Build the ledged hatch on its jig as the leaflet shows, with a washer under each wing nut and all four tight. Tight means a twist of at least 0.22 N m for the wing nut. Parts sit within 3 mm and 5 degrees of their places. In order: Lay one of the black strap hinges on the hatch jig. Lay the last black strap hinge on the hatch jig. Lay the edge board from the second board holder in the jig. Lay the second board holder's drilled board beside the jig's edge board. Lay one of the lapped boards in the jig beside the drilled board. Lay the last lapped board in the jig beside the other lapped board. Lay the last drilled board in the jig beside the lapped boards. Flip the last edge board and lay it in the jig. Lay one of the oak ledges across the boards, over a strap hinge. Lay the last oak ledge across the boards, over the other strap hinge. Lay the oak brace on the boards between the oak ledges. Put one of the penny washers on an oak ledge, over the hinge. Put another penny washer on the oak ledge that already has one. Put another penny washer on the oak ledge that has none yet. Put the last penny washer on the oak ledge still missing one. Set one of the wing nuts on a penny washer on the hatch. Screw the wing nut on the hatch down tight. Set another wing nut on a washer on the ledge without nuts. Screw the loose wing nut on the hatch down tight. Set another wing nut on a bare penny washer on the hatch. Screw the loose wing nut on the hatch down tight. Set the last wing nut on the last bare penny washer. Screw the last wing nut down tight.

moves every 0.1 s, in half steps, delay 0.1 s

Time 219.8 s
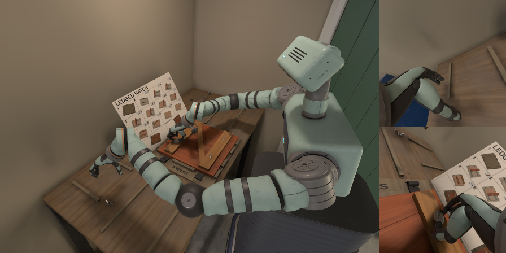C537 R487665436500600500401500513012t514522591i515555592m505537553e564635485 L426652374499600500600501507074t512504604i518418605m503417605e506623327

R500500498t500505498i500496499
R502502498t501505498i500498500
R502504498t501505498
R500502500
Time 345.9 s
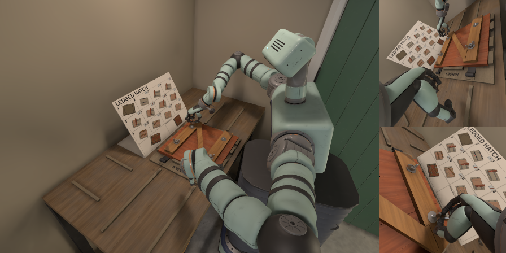C537 R508661469500600500401500512004t514528590i515551591m506538553e571593526 L502648367500600500538500407027t513488591i513433591m506463562e542585282

R499500496502500500500
R493506491504500501500
R493510489
R497508494502500500500
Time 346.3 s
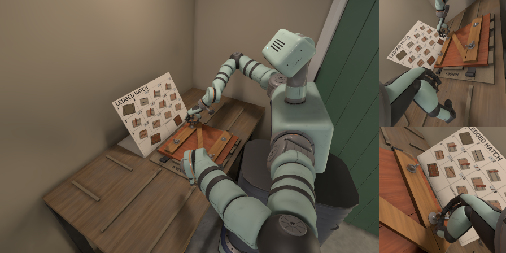C537 R507662468500600501401500513004t514528590i515551591m506538553e569594525 L502648367500600500538500407027t513488591i513433591m506463562e542585282

R500504500
R502504502
R502502502
R500500498
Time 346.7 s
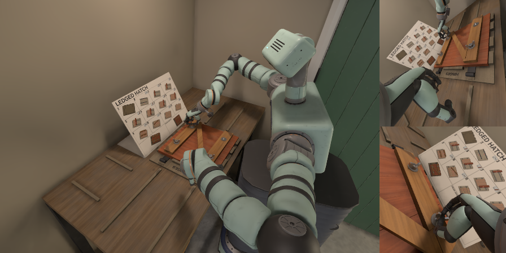C537 R507664468500600502401500513004t514528590i515551591m506538553e567595524 L502648367500600500538500407027t513488591i513433591m506463562e542585282

R502500498
R504500499t502506499
R504498501
R504498503
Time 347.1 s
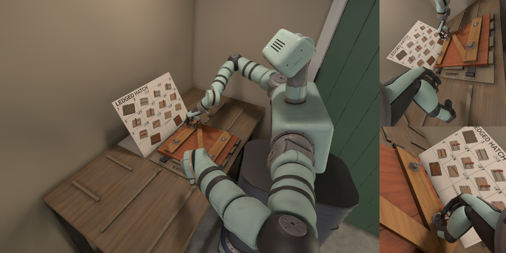C537 R507665467500600502401500513005t514527590i515551591m506538553e567596524 L502648367500600500538500407027t513488591i513433591m506463562e542585282

R504498503
R502500502
R502500500500510500500
R502500500500524500500
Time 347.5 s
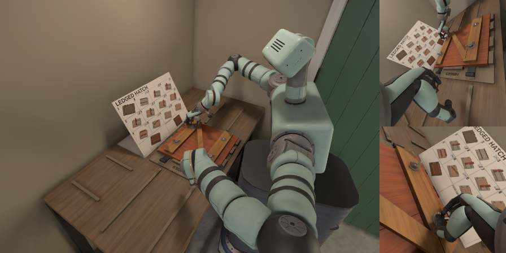C537 R507665467500600502401500513004t515528591i516551591m506538553e567596524 L502648367500600500538500407027t513488591i513433591m506463562e542585282

R502500500500532500500
R502500500500536500500
R502500500500538500500
R502500500500536502500
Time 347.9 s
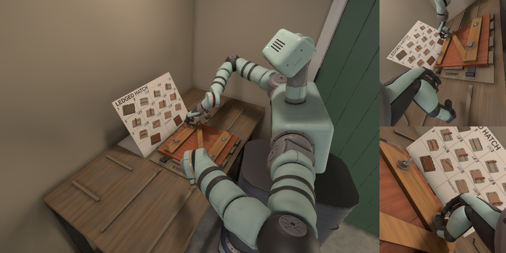C537 R507665467501600502405500531004t515527591i516551591m506538553e563596521 L502648367500600500538500407027t513488591i513433591m506463562e542585282

R502500500500528502500t500503499i500497499
R502500500500514500500t501500500i500499500
Rt500499500i500501500
Rt500498500i500502500
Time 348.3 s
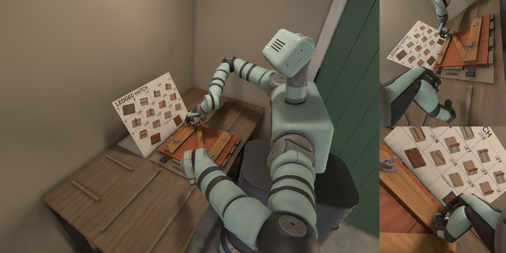C537 R507665467500600502414499552005t514527591i515551591m506538553e559596518 L502648367500600500538500407027t513488591i513433591m506463562e542585282

Rt500498500i500503500
Rt500497501i500503500
Rt500497500i500503500
Rm500499502
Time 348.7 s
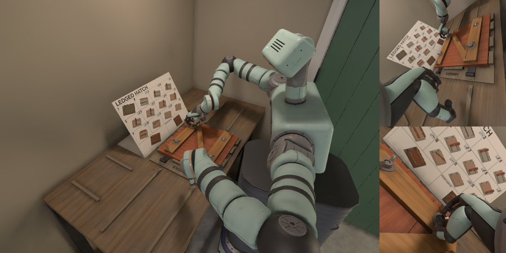C537 R507665467501600502415499552009t514525591i515554591m506538553e558596517 L502648367500600500538500407027t513488591i513433591m506463562e542585282

Ri499502500m500499504
Rm500500505
R502496500t500497500i499504501m500500505
R502494500m500500505
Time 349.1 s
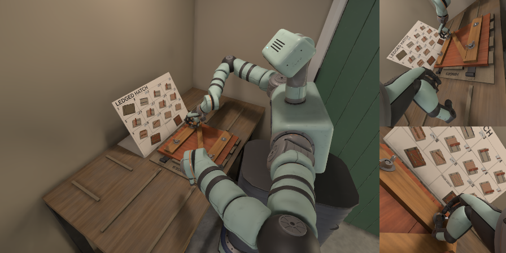C537 R507665467501600502415499552012t514522591i515556591m506537557e558596517 L502648367500600500538500407027t513488591i513433591m506463562e542585282

R502492500t499495500i499505500m500499504
R502492500
R502492500t499495500i499504500
R502492500t500496500i500504500
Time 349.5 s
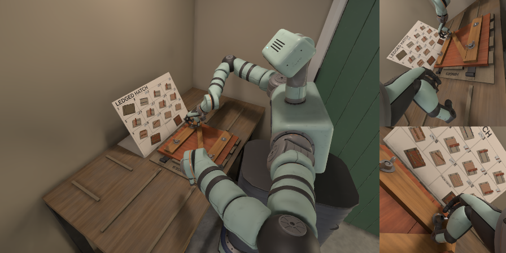C537 R507665467501600502415499552018t514518591i514561591m506537562e559595517 L502648367500600500538500407027t513488591i513433591m506463562e542585282

R502492500t500495500i500505500
R502492500t499496500i500504500
R504492503t498496500i499504500
R504492503t499496501i499504501
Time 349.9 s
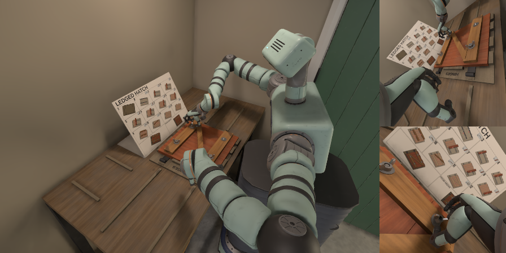C537 R507663467501600502415499552026t513513591i514566592m506536562e559594517 L502648367500600500538500407027t513488591i513433591m506463562e542585282

R502492500t500496501i499504502
R502492500t501495503i500505503
R504494499i500503503
R506496497t500496505i500505505
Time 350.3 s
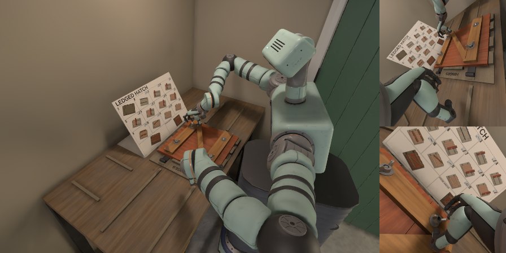C537 R507662467501600502415499552033t513508592i512571594m506536562e559594518 L502648367500600500538500407027t513488591i513433591m506463562e542585282

R509496495t500496505i500504505
R511496493498500500500t500494507i500505506
R513498492t500496504
R515498490t500496506i500503505
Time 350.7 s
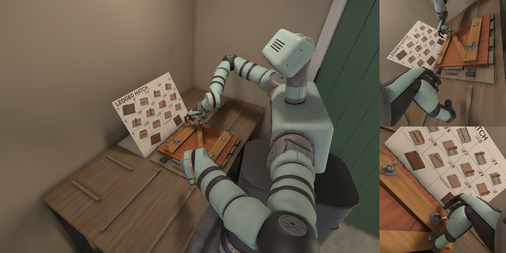C537 R508662466501600501415500552042t513503598i512577600m506536562e559593517 L502648367500600500538500407027t513488591i513433591m506463562e542585282

R517498490498500502500t500498503i500503503
R515496490t501496503i501503503
R513496494t500498501i500503501
R511498495t500497501
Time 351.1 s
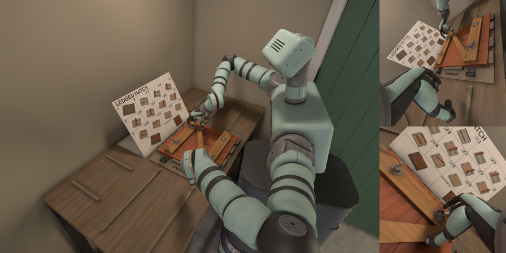C537 R511662464500600500415500552048t513499603i512581604m506536562e558593517 L502648367500600500538500407027t513488591i513433591m506463562e542585282

R506498497
hold
hold
hold
hold
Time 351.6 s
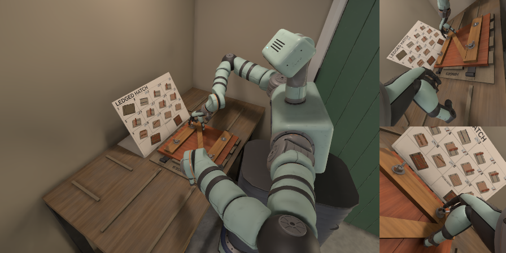C537 R512662463500600500415500552052t513495605i512584605m506536562e558593517 L502648367500600500538500407027t513488591i513433591m506463562e542585282

hold
R504498503
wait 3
R511498510500494500500
R520498517500488500500
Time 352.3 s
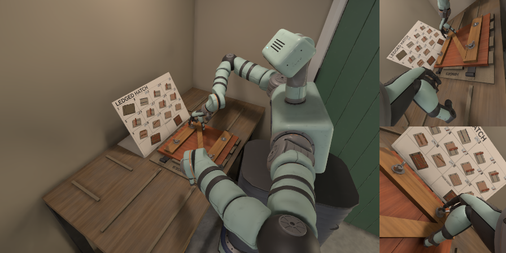C537 R513662463500600500415500552052t513495605i512584605m506536562e558593517 L502648367500600500538500407027t513488591i513433591m506463562e542585282

R530498516500482502500
R537498509500480500500e535496527
R537498495500478500500i500498501
R531498482500476500500i500496502
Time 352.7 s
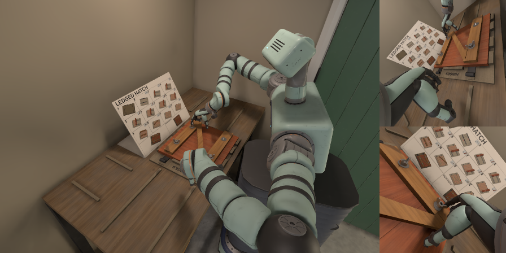C537 R518662466500600500409500541054t513495605i513587604m506536562e565593523 L502648367500600500538500407027t513488591i513433591m506463562e542585282

R514500474498476498500i500493502
R494500469498476498500
R474498480500474500500i503495502
R462496499500474502500
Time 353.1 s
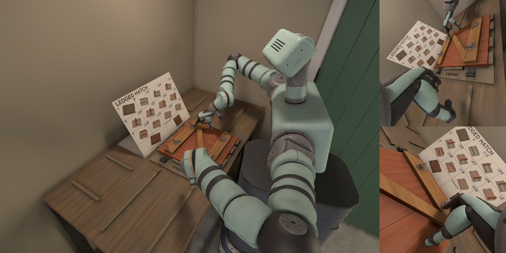C537 R521662462500600500404500526051t513495605i511582606m506536562e566594523 L502648367500600500538500407027t513488591i513433591m506463562e542585282

R467498524500474500500i502505499
R476498541500474500500i501507498
R495498552500476502500i500508497
R513498552500476502500i499509496
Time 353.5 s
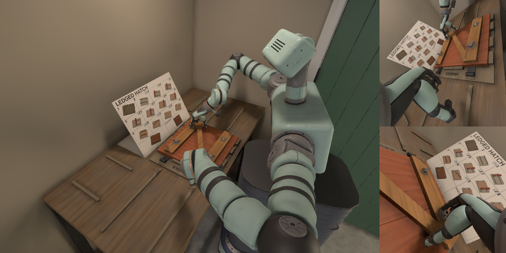C537 R514662465500600501400500504049t513495605i515577607m506536562e572594526 L502648367500600500538500407027t513488591i513433591m506463562e542585282

R531498540498476500500i497507496
R543498524498476500500
R540500501500478500500
R531498482500478498500i497496501
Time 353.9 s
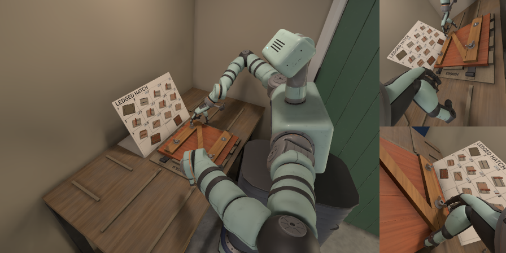C537 R518662473499600500401499484055t513495605i514590602m506536562e585592532 L502648367500600500538500407027t513488591i513433591m506463562e542585282

R512498469500476498500i499494502
R491498464500474500500i503494503
R471500478500472498500i503496503e465494487
R458500494498472498500i504500502e471490488
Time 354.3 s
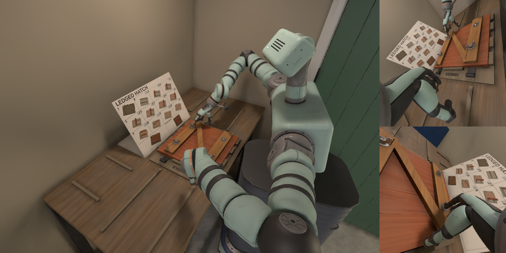C537 R521662468499600500406499467051t513495605i510582604m506536562e584592532 L502648367500600500538500407027t513488591i513433591m506463562e542585282

R459500517500474500500i503503501e483488492
R469498538500476500500i502506499e497486496
R487498549500476500500i500506498
R507496551500476500500
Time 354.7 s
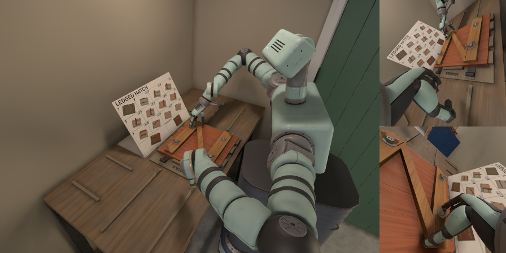C537 R512663471500600500414500448051t513495605i515581606m506536562e581589530 L502648367500600500538500407027t513488591i513433591m506463562e542585282

R523498539500478500500i498503499
R535500525500478500500i497499499
R536502503500476498500i497497500
R529502480500476498500i499496500
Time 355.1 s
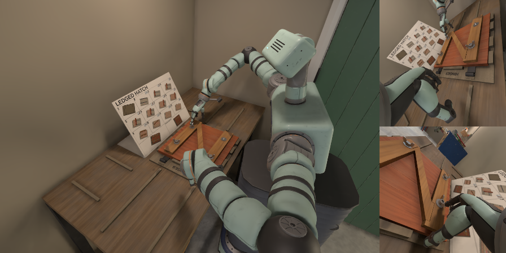C537 R515662478499600500426499433054t513495605i513588604m506536562e588588532 L502648367500600500538500407027t513488591i513433591m506463562e542585282

R508500467500474498500i500498499
R487498464500474498500
R467498475500476500500
R454498494500476500500i501506498
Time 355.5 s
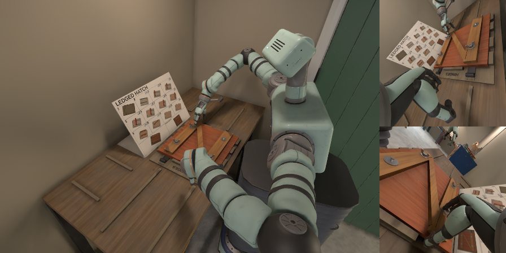C537 R517663473500600500440500420049t513495605i512579606m506536562e584590531 L502648367500600500538500407027t513488591i513433591m506463562e542585282

R456498514500474500500i501509498
R463498531500474500500i499508498
R482498542500476500500
R502498545500478500500i498501500
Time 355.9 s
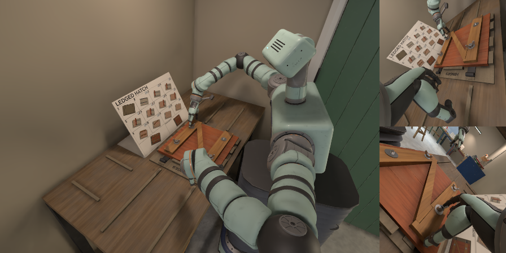C537 R509663474500600500455500411053t513495605i514584604m506536562e577595529 L502648367500600500538500407027t513488591i513433591m506463562e542585282

R522498535500476500500i498498501
R534498519500476500500i499495503e508498503
R533498494500476500500i500492504e502496500
R526498473502474500500i504492504
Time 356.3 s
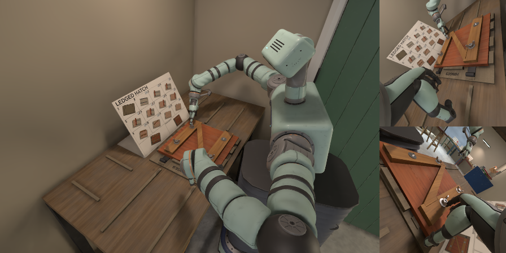C537 R510663482500600500474499403055t513495605i509590602m506536562e579597530 L502648367500600500538500407027t513488591i513433591m506463562e542585282

R507500463502474500500i504495502
R485498460500474500500i504499501
R466498469500474498500i503503500
R453500486500476498500i502507498
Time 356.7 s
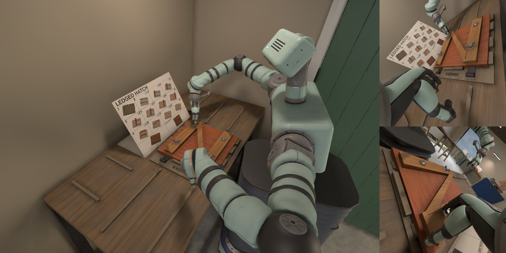C537 R511663476499600500493500400048t513495605i513576607m506536562e574598528 L502648367500600500538500407027t513488591i513433591m506463562e542585282

R451498505500476500500i499508498
R458498525502476502500i497506498
R477498535502476502500i496502498e476522483
R497498538502478500500i495498499e491526493
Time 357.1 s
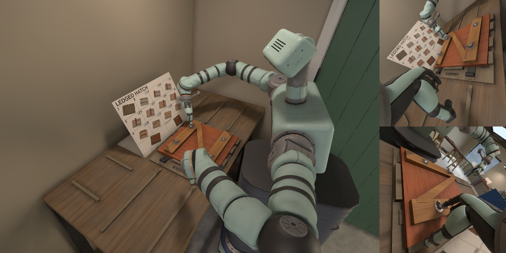C537 R502663476500600499514499401054t513495605i517587605m506536562e563602521 L502648367500600500538500407027t513488591i513433591m506463562e542585282

R512500530502480500500i497494500e502522500
R522502519502482500500i499490501
R524502505502486500500i503493501
R517498496502488500500i504497501
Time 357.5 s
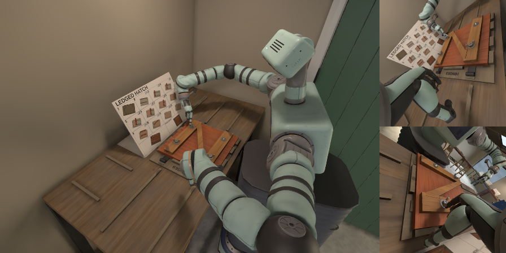C537 R502663481500600499529499404053t513495605i509585604m506536562e562606521 L501648367500600500538500407027t513488591i513433591m506463562e542585282

R506498501
R497498506i505500501
R489496505i505501501
R488490500t500502500i502499499
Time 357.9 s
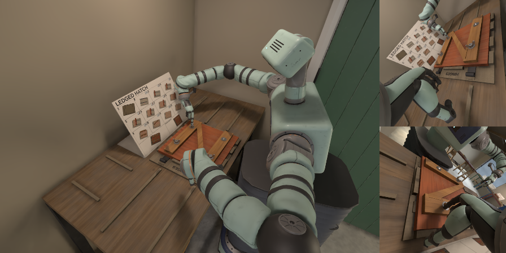C537 R503663481500600499534499406051t513495605i512582605m506536562e562607520 L502648367500600500538500407027t513488591i513433591m506463562e542585282

R492476497t500505497i499491491
R501466494t500510491i499487486
R511474479t499512486i499490488
R517488462t500510488i500498494
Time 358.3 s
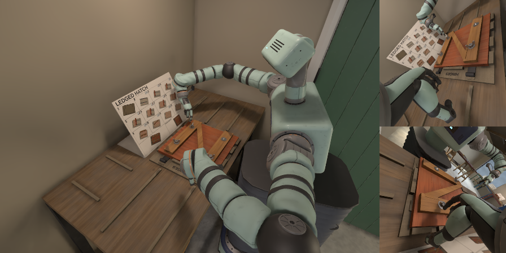C537 R501659481500600500534500406040t513501602i513572597m506536562e560605519 L502648367500600500538500407027t513488591i513433591m506463562e542585282

R520498454t500502498i499500500
R520504454t500502500i500495499m500500499
R517504460t500499499i500500499m500500501
R516502470t499503497i500499499m499500500
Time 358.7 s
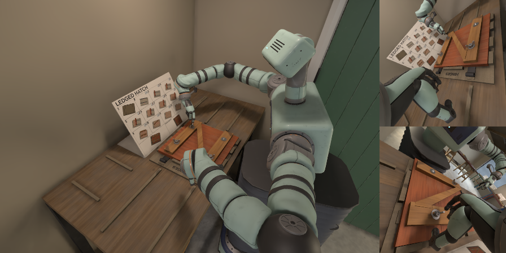C537 R504658473500600500534501406031t513509593i513569592m506536562e561604520 L502648367500600500538500407027t513488591i513433591m506463562e542585282

R510500483t500501497m500500501
R505498495
hold
hold
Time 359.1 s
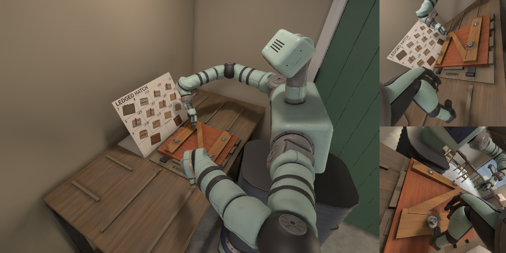C537 R507659467500600500534500406028t513511591i513567591m505536562e561605520 L502648367500600500538500407027t513488591i513433591m506463562e542585282

R502514500t500503500i500498500
R502528500t500505500i500495500
R502532500
R502528502t501504500i501495500e495512493
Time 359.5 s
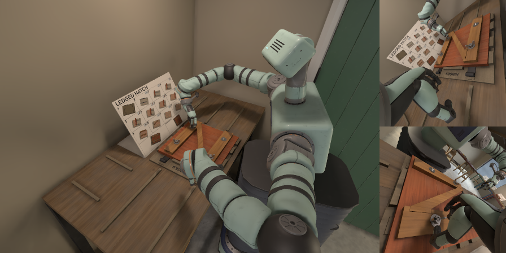C537 R507663467500600500534500406025t513513590i513565591m506536562e560607519 L502648367500600500538500407027t513488591i513433591m506463562e542585282

R504514501i501495500
R504504501
Rt500501500i500495500
Rt500502500i500496500
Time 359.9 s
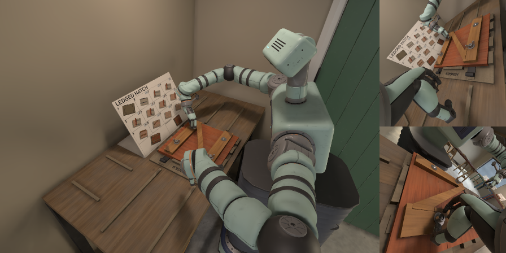C537 R507666467500600500534500406018t514517591i514559591m506536561e560608519 L502648367500600500538500407027t513488591i513433591m506463562e542585282

Rt500503500i500496500
Rt500504500i500496500
Rt500504500i500496501
Rt501504500i501496501
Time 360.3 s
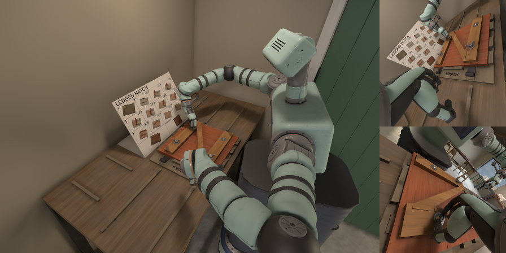C537 R507666467500600500534500406013t514520591i515555591m506536561e560608519 L502648367500600500538500407027t513488591i513433591m506463562e542585282

Rt501504500i501495500
Rt500504500
Rt500504500i500500499
Rt500503500
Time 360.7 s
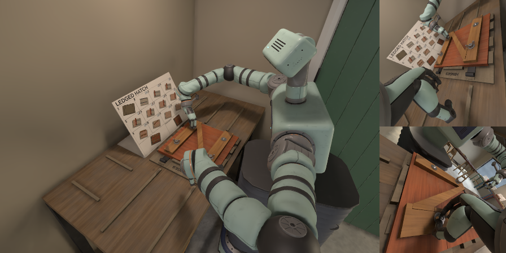C537 R507666467499600500534500406006t515525591i515551592m506536561e560608519 L502648367500600500538500407027t513488591i513433591m506463562e542585282

Rt500501499i500496498
Rt501508495i502488494m500500499
Rt502515491i504483490m500500497
Rt502517491i504482489
R501502504500516498500t502518491i504482489m500500497
R501502504500542498500
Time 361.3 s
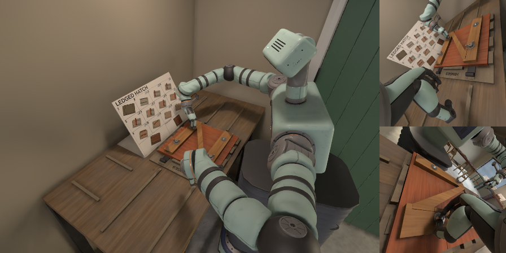C537 R507666467500600500534500406005t515526590i515550591m506537559e560608519 L502648367500600500538500407027t513488591i513433591m506463562e542585282

R501502504500560500500m500500497
R501502504500566500500
R501502504500568500500
R502502502500568500500t505517490m500500498e535476523
